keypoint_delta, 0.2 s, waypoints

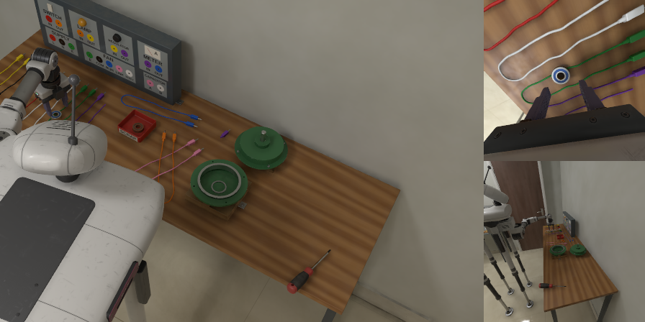R -521 1515 1403, 1 100 0, 68 -1 73, 56. Base. Camera 1569, 6 78 62, 100 -8 0

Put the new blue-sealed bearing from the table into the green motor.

R487516506 B500500500
